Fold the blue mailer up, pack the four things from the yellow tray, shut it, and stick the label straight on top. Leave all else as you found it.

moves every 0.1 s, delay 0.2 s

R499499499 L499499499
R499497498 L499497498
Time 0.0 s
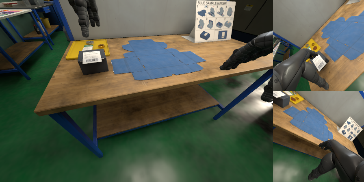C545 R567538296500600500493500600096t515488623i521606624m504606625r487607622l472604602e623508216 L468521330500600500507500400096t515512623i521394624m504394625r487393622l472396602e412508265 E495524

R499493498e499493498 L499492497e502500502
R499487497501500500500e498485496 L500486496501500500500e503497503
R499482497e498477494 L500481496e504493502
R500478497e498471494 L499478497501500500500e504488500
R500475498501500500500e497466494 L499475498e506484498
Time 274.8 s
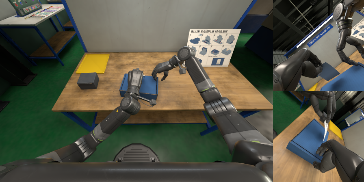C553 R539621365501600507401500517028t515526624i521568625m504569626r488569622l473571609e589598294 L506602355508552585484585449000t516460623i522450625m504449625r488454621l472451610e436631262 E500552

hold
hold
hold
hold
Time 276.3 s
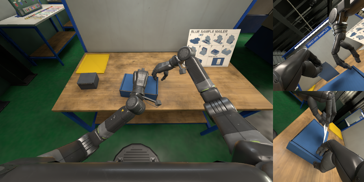C553 R539621365501600507401500517028t515526624i521568625m504569626r488569622l473571609e589598294 L511603355509552585484585449000t515460623i521449625m504449625r488454621l472451610e440631265 E500552

R490498501500499500500 L498513492
R481497503 L498517488
R471497505 L497520486
R466498506 L496520486
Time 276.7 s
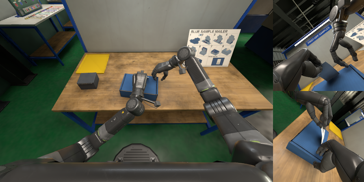C553 R538621365501600507401500517028t515526624i521568625m504569626r488569622l473571609e588598294 L511607355512553584489585448000t515460623i521449625m504449625r488454621l472451610e439632262 E500552

R459499507 L497521487e493503486
R456500507 L498521489e493503488
R459505505 L498517492e495502491
R469508504 L499513494e497502493
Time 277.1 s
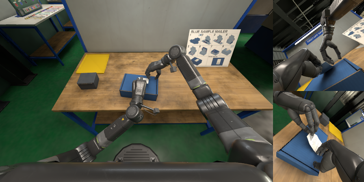C553 R528621368501600507401500516028t515526624i521568625m504569626r488569622l473571609e580597299 L510615351512553584489585448000t515460623i521449625m504449625r488454621l472451610e437634255 E500552

R483512502 L499507497
R493513500
R499510499
hold
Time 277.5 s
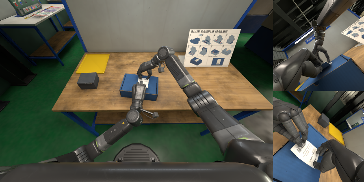C553 R514623370502600507401500516028t515526624i521568625m504569626r488569622l473571609e572597302 L510621348512553584489585449000t515460623i521449625m504449625r488453621l472451610e436634252 E500552

hold
Ri500502501
hold
Lt500491497m500503498r500502499
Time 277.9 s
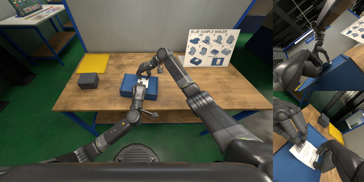C553 R513625371501600508401500516028t515525624i521567625m504569626r488569622l473571609e571597302 L510622348512553584489585449000t515460624i521449625m504449625r488453621l472451610e436634253 E500552

Ri501503501 L500499501
hold
hold
Rt500502500i501504501
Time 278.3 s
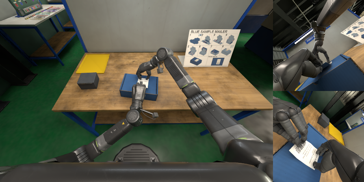C553 R513624371501600508401500516028t515525624i521567625m504569626r488569622l473571609e571597302 L510622348512553584489585449000t515460624i520450625m504449625r488453621l472451610e436634253 E500552

Lr501503499
Lt500493498i500506498m500502499r501502499
Ri500505501 L499498500t500498499i500502499m500501499r500501500
L499497499t500501500i500499500m500499500r500499500
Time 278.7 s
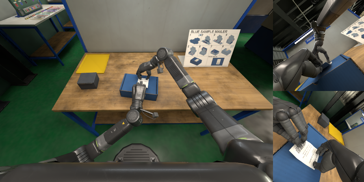C553 R513624371501600508401500517028t515525624i521567625m504569626r488569622l473571609e571597302 L510622348512553584489585449000t515461624i520450625m504449625r488453621l472451610e436634253 E500552

Rt499502501 L499496499t500501500i500498500m500498500r500498500l500498500
L499495498t500502500i500498500m500498500r500497500l500497500
Ri500505501 Lt500502500i500497500m500497500r500496500l500496500
Rt499501500 L499497496t500506500i500493500m500493500r500493500l500495500
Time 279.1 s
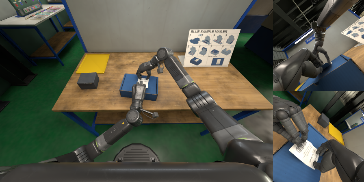C553 R513624371501600508401500516028t515525624i521567625m504569626r488569622l473571609e571597302 L510621348512553584489585448000t515462624i521448625m504448625r488453621l472451610e436634253 E500552

L499498495t499508500i500490500m500491500r499486501l500488500
L499498494t499508499i500492500l500488500
L498498490t499506499r500492500l500493500
Ri500502501 L497497484t499504499l500496500
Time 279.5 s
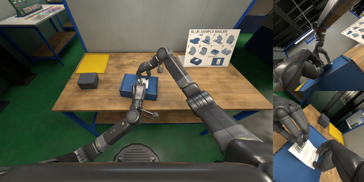C553 R513624371501600508401500516028t516526625i521570626m504569626r488569622l473571609e571597302 L509621347512553584489585448012t516469625i521442625m504442625r488444621l472444610e436635252 E500552

L497497481
Rt498498500i500501501 L498497482
Rt499498500i500501501 L499498487500500500500
Rt500498499i500502500 Lt501499500
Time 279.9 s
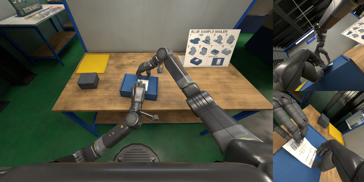C553 R512624371500600508401499516027t515527625i521569626m504569626r488569622l473571609e571597302 L509620343512553584489585449022t514475624i521437625m504438625r488437621l472436610e435635249 E500552

Ri500501500 Lt501498501
hold
Lt500498501
Lt500498500
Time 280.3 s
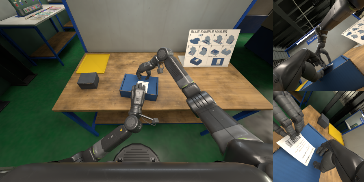C553 R512625371500600508401499516028t514526624i521569626m504569626r488569622l473571609e572598302 L508620340512552584489585449022t515474624i521437625m504438625r488437621l472435610e434635247 E500552

Rt501499501 Lt500498500
Ri500501500 L501500501
Ri499500500
Lt500499500
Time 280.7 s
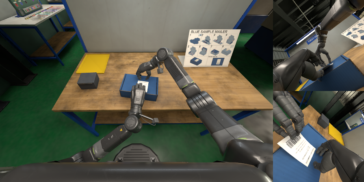C553 R512625371500600508401498516028t514525624i521569626m504569626r488569622l473571609e572598302 L508620340512552584489585449020t515472625i521437625m504438625r488437621l472435610e434635247 E500552

Rt501498501i500499500
hold
hold
Rt501497501i500498500 L500501501t500499500i500505500m500504500r500504500l501506500
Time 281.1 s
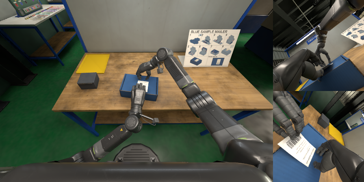C553 R512625371500600508401499516028t514526624i521570625m504569626r488569622l473571609e572598302 L509620340512552584489585449018t515471625i521437625m504438625r488437621l472435610e434635247 E500552

L500503501
L500504501i500505500m500505500r500504500l500507499
Rt502497500i500498500 L500504502i500505500m500505500r500504500l500506499
L500503502i500505500m500505500r500504500l500506500
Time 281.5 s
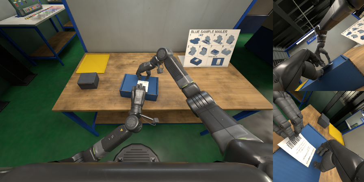C553 R512624371501600508401499516028t515526625i521569626m504569626r488569622l473571609e571597302 L509620340512552584489585449014t515470624i521441625m504441625r488439621l472439610e434635247 E500552

Ri500498500 L500503502i500505500m500505500r500504500
Lt500498500i500504500m500502500r500505500l500503500
Lt500494499i500502499m500500499r500507500l500502500
Ri499498500 Lt500489497i500503498m500500499
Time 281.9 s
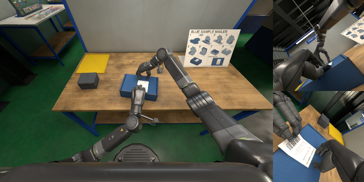C553 R512624371500600508401499516028t515525624i521569626m504569626r488569622l473571609e571597302 L509622341512552584489585449009t515470625i521446626m504446625r488444621l472446609e434635247 E500552

L501498501t501486496i500505497m500501499r500503500
L501490503
R503507500 L501480506t501491497i499506498m500503499r500502500l500502500
R504504500 L502473509e505497515
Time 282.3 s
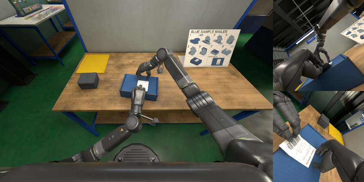C553 R512625371500600508401499516029t515525624i521568626m504569626r488569622l473571609e572598302 L509622341512553584489585449000t515462623i521449624m504447624r488450622l472448609e434635247 E500552

R506500500 L502469511i499507497e507496520
R518492498 L503465514m500503499r500501500l501501500e509495524
R531484495t500501500i500498499 L503463515
R544484491t499502500i501500500 L503471515i500507498
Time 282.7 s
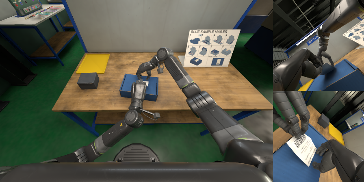C553 R513624371501600507401500516030t516523625i520568626m504569626r488569622l473571609e572597302 L509611344512553584489585448000t515461623i520450624m504448624r488452622l472450609e436635252 E500552

R549492488i501501500 L503484514
R548500488t499501500 L503496517t501492497l500501500
R540502490i500501500 L502500520t501491497
R525502494 L501502516
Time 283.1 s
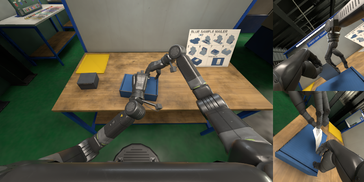C553 R527620368501600508401500516028t516525624i521567625m504569626r488569622l473571609e582597298 L510602349512553584489585448000t515461623i521450625m504449624r488453622l473451610e440633260 E500552

hold
hold
hold
hold
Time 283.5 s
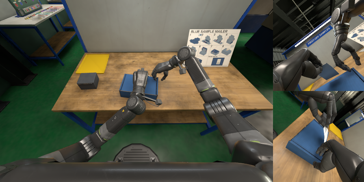C553 R538621365501600507401500516028t515525624i521568625m504569626r488569622l473571609e588598294 L511603355512553584489585448000t515461623i521451625m504449624r488453622l473451610e442631263 E500552

hold
hold
L498498497
R498499499 L498498497
hold
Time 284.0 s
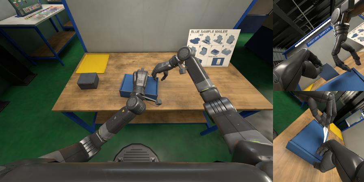C553 R538621365501600507401500516028t515525624i521568625m504569626r488569622l473571609e588598294 L511603355512553584489585448000t515461623i521451625m504449624r488453622l473451610e442631263 E500552

hold
hold
L499504502500497496500
L499508505499495493500
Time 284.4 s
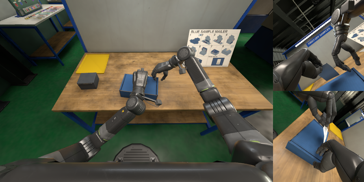C553 R538621365501600507401500516028t515525624i521568625m504569626r488569622l473571609e588598294 L511603355512553584489585448000t515461623i521451625m504449624r488453622l473451610e442632263 E500552

L500511503499496494500
R498499499 L499510499e500502495
R490498502498500501500 L498514492e494503492
R479497505496500502500 L496520487e492505486
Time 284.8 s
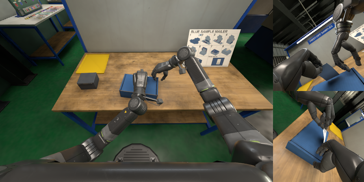C553 R538621365501600507401500516028t515525624i521568625m504569626r488569622l473571609e588598294 L511606356511553584497585447000t515461623i521451625m504449624r488453622l473451610e445632261 E500552

R467497508495500503500 L496523485e492505482
R459498508496500502500 L497524485e493504483
R452500508 L498524488
R450503507 L498524491i499507497m501503499
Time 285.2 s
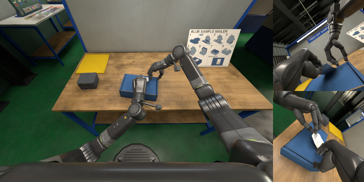C553 R531621367499600503401498516028t515525624i521568625m504569626r488569622l473571609e583597298 L510612353511553584497585447000t515461623i521451625m504449624r488453622l473451610e442634256 E500552

R463509505 L498516495
R480512502 L499508497r500502499
R494513500 L499502499
R498510499
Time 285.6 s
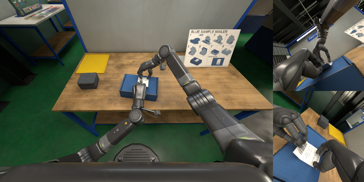C553 R514623371498600501401498516028t515525624i521568625m504569626r488569622l473571609e572595303 L510622349512553584497585447000t516462623i521451625m504449624r487451622l473451610e440635251 E500552

R500513499
R500515500
R500515500
Rt499502500
